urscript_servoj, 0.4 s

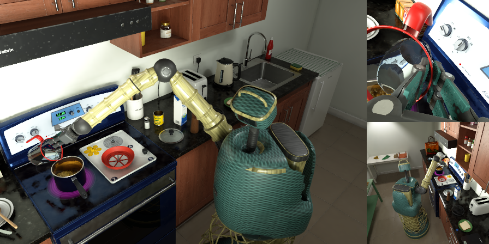R joints 144 15 10 90 -95 -28 83, 983 -354 211, 74 -31 -59, -28 -95 14, 9. Torso joints 563. Base. Camera 586 1014 1224, -17 -81 -57, -98 19 2
servoj([2.5134, 0.2659, 0.1717, 1.5709, -1.6532, -0.4864, 1.4460])
rq_move(236)
set_torso([0.563])
set_base([0.000, 0.000, 0.0000])

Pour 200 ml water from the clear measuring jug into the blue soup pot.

servoj([2.5283, 0.2395, 0.1433, 1.6354, -1.9389, -0.4956, 1.7470])
rq_move(255)
